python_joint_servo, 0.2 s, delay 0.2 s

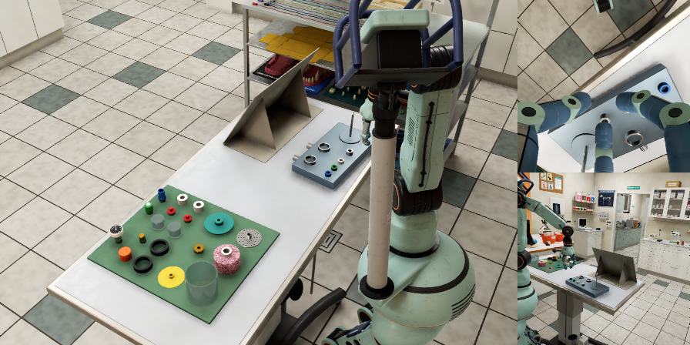R joints 32 -11 130 4 55 -72, 245 -152 190, -1 -1 -100, 79 62 -2, 28, tips 0 -22 147, 19 11 147, -19 11 146. Torso joints 282. Base. Camera -574 1036 1225, 58 -50 -64, -66 -75 0
arm.servo_j([0.550, -0.200, 2.273, 0.064, 0.962, -1.249])
arm.gripper.move(0.028)
arm.move_thumb(0.000, -0.022, 0.147)
arm.move_index(0.019, 0.011, 0.147)
arm.move_middle(-0.019, 0.011, 0.146)
torso.move(0.282)
base.move(0.000, 0.000, 0.000)

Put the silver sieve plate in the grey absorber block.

arm.servo_j([0.244, -0.032, 2.140, 0.038, 0.908, -0.571])
arm.move_thumb(0.000, -0.023, 0.147)
arm.move_index(0.019, 0.011, 0.146)
